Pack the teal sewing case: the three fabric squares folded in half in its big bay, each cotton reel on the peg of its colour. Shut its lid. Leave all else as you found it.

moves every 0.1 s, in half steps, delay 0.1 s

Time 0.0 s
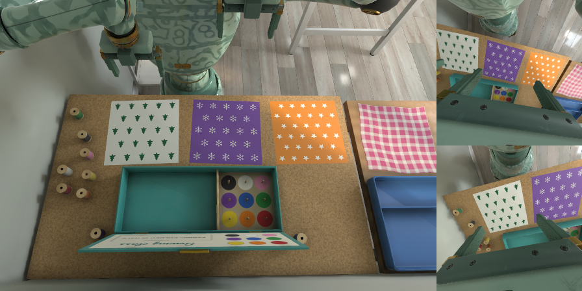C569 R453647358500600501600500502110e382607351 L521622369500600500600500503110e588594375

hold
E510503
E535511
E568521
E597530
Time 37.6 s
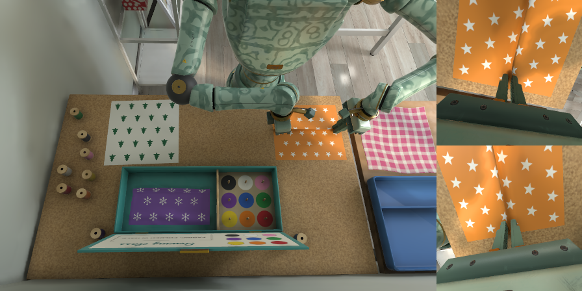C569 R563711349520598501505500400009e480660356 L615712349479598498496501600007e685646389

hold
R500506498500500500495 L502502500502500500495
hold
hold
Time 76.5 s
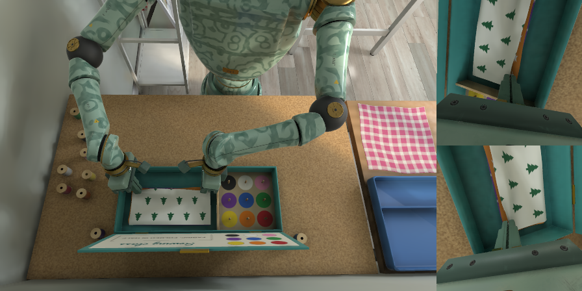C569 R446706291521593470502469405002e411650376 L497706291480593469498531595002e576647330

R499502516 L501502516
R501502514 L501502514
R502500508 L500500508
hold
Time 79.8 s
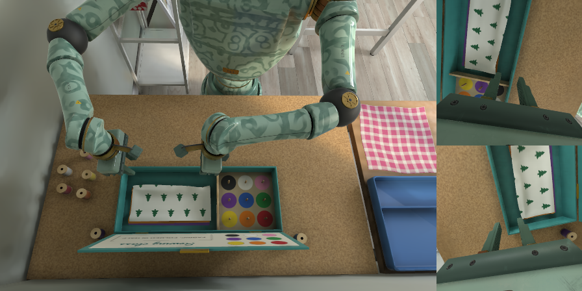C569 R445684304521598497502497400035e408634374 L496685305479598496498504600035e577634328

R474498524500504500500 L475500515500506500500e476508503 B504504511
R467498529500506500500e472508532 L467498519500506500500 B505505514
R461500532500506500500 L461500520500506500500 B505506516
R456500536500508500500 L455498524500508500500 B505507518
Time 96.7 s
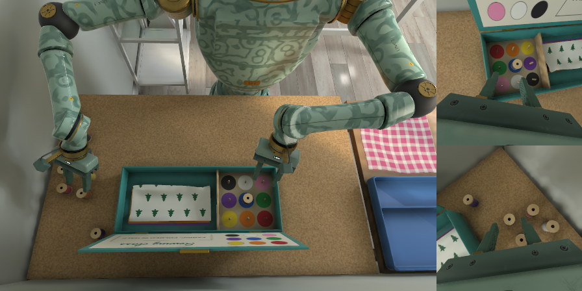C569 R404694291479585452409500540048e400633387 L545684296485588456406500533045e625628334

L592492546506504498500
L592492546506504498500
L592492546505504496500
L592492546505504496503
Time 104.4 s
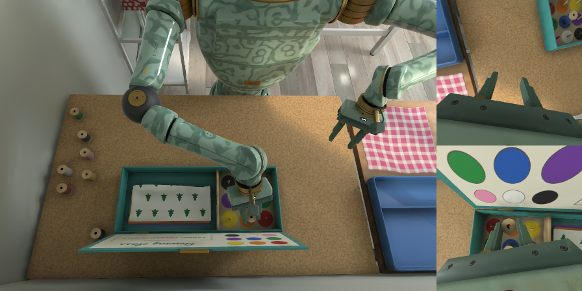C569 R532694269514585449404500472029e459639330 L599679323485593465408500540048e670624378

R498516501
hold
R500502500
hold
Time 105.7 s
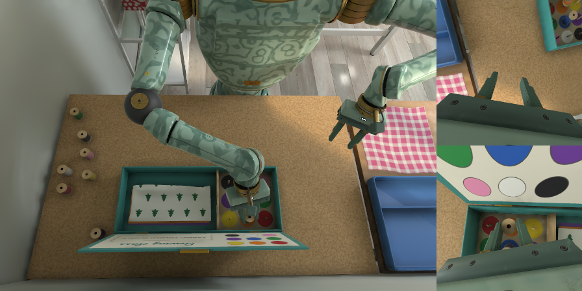C569 R532700270514585449404500472029e460643330 L599679323485593465408500540048e670624378

R501512502
R501510502
R500510500
R500510500
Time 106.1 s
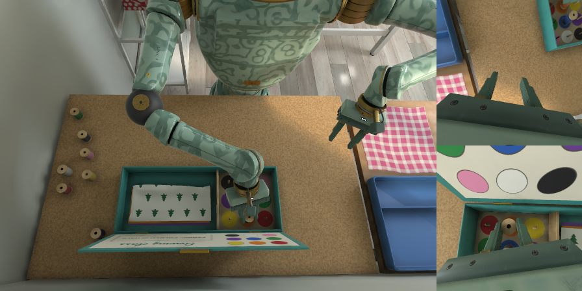C569 R532703270514585449404500472029e460644331 L599679323485593465408500540048e670624378

R501506502
hold
hold
hold
R498500501500500500510
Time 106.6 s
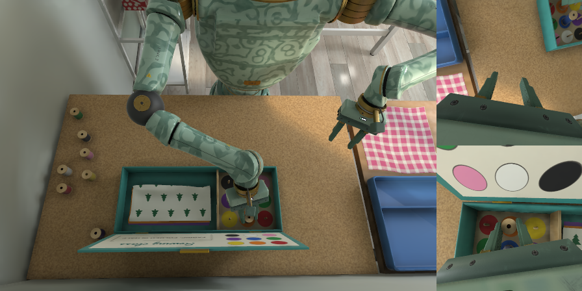C569 R532704270514585449404500472029e460645331 L599679323485593465408500540048e670624378

hold
R500498500
hold
R499490504
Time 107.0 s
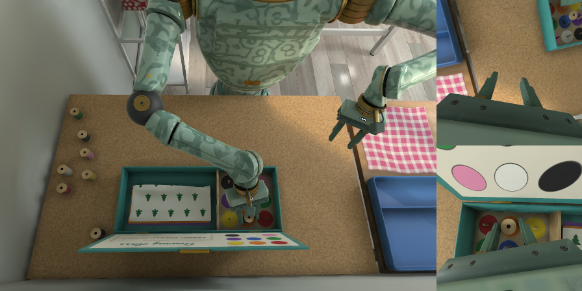C569 R532704270514585449404500472039e460645331 L599679323485593465408500540048e670624378

R498478509
R496468509
R496466509
R498472509
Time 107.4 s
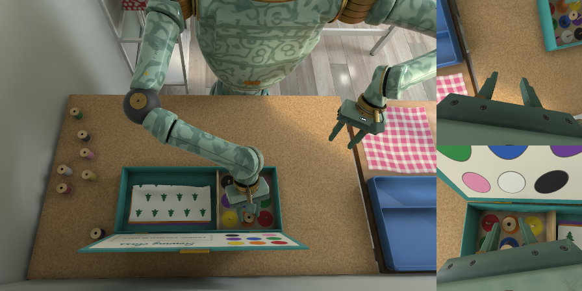C569 R531698271515585449404500472039e458641331 L599679323485593465409500540048e670624378

hold
hold
hold
R484476502500502500503
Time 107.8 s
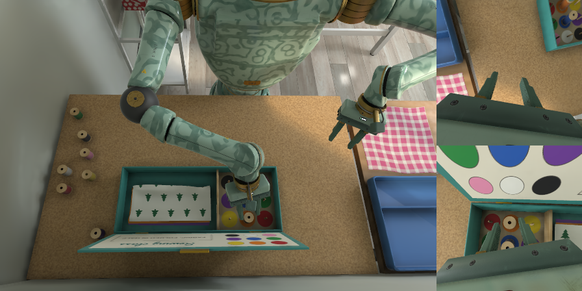C569 R531697272514585449404500472039e458641330 L599680323485593465408500540048e670624378

R468454505500504500505
R460446507500504500500
R457450510500506500500
R436470516500512500500
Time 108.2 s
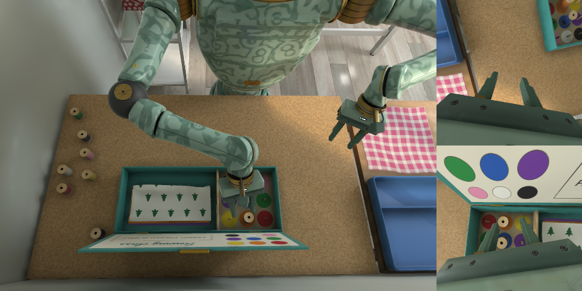C569 R523686273513585448403500475044e450634332 L599679323485593465409500540048e670624378

R409492524500516500500
R396502528500520500500
R394504530502520499500
R396504530502520499500
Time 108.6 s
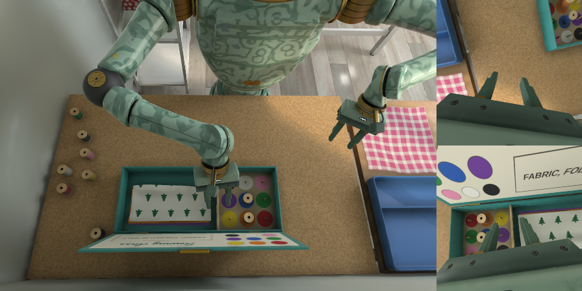C569 R502685279506585447401500489044e434633340 L599679323485593465409500540048e670624378

R394504528500522500503
R394502528501520502500
R396502530501520502500
R396502530500522500500
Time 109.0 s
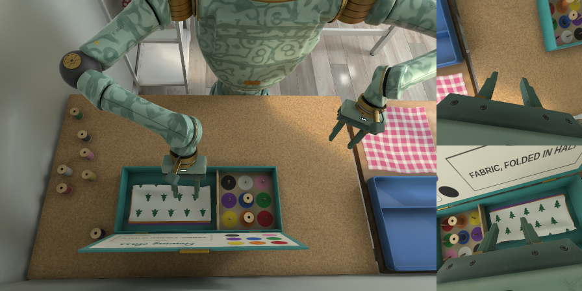C569 R479686285498585447400500504047e419633352 L599679323485593465409500540048e670624378

R396504530500520500500e446488565
R394504530502520501500
R394502530502520501500
R396502528500520500500
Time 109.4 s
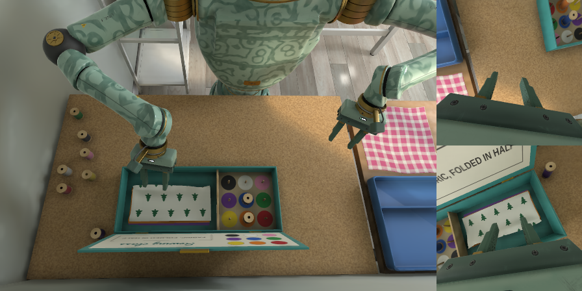C569 R456687291490585448402500519047e408631367 L599679323485593465409500540048e670624378

R396502530500522500500
R396502530500522500500
R396502530501520502503
R396502530501520502500
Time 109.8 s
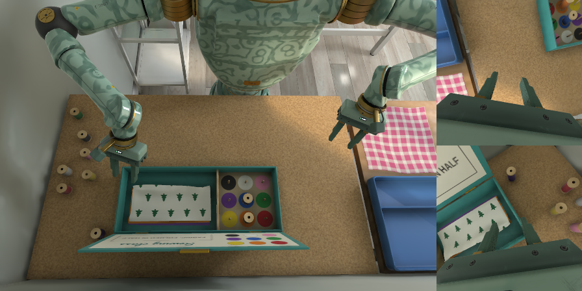C569 R433688297482585450406500534048e401629383 L599679323485593465409500540048e670624378

R398504529500520500500
R410512526500516500500
R426520523500510500500
R435524519501508502500
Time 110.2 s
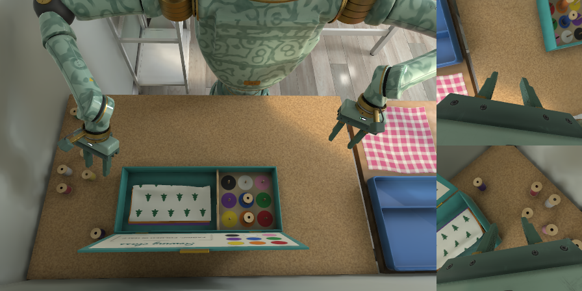C569 R414690303477585453411500545050e399627394 L599679323485593465408500540048e670624378

R438524518501508502500
R460514514
hold
hold
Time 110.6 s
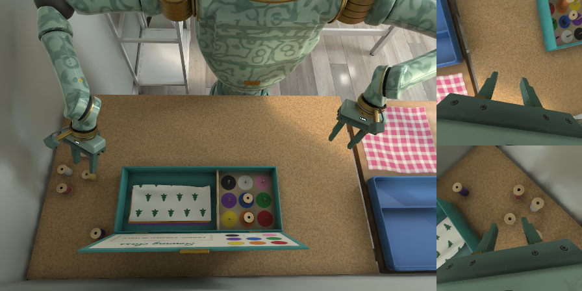C569 R405694306474585454412500548050e398626397 L599679323485593465408500540048e670624378

hold
hold
hold
R496516495
R495532489
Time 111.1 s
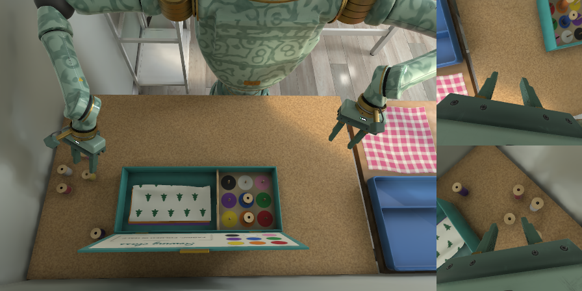C569 R405694305474585454412500548050e398627397 L599679323485593465409500540048e670624378

R492538488
R492536488
R495528491
R496520495
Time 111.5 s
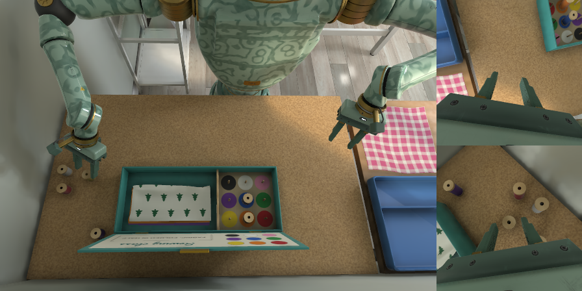C569 R404702302474585454412500548050e399629392 L599679323485593465409500540048e670624378

R496518495
R498516494
R497510497
hold
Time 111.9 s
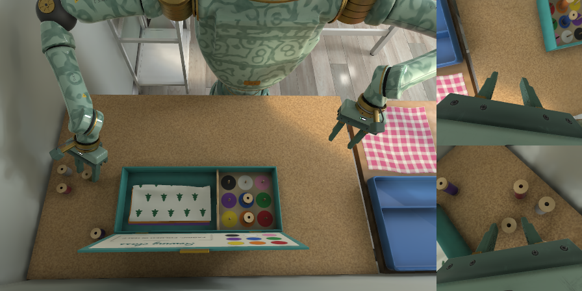C569 R403706301474585454412499548050e399630391 L599679323485593465408500540048e670624378

hold
R501498502500500500486
hold
hold
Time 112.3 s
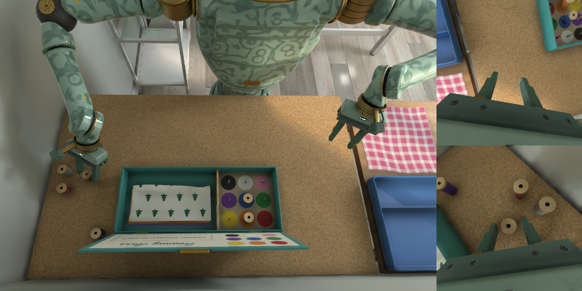C569 R403706301474585454412499548036e399630391 L599679323485593465408500540048e670624378

hold
R500498500500500500487
hold
hold
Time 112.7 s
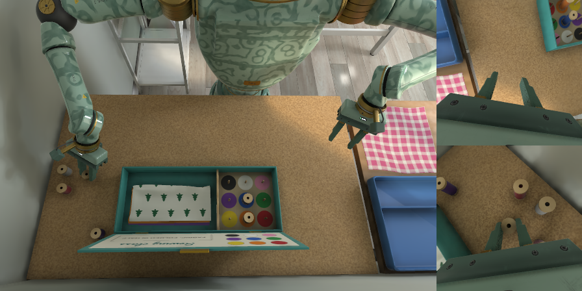C569 R403706301474585454412499548028e399630391 L599679323485593465408500540048e670624378

hold
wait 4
R500488500
R501476502
R501470502
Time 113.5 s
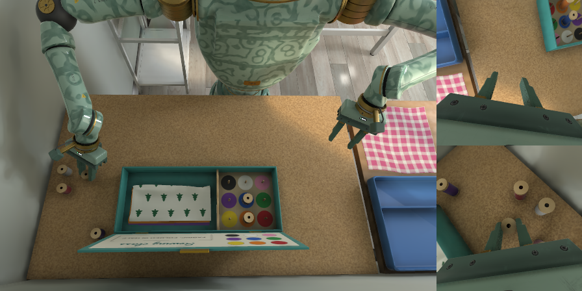C569 R403704301474585454412499548028e399629391 L599679323485593465408500540048e670624378

R502470499
R509464495
R517458495500498500500
R522454496500496500500
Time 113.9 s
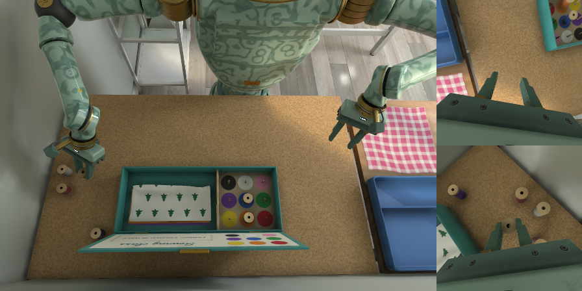C569 R405696301475585454412500548028e399628393 L599679323485593465408500540048e670624378

R525454493
R537462489500496500500
R548468486500492500500
R554472485500492500500
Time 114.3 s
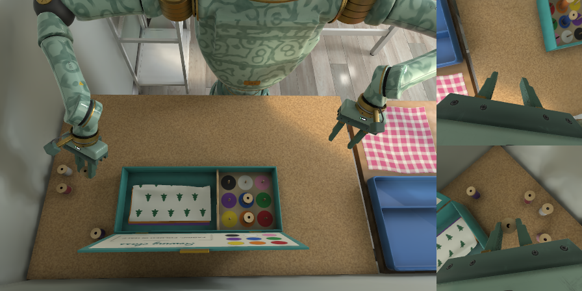C569 R413688298476585453410499544028e399627391 L599679323485593465408500540048e670624378

R560476483500492500500e504498472
R577486478500488500500e509496458
R594494473499484498500
R604498472499482498500
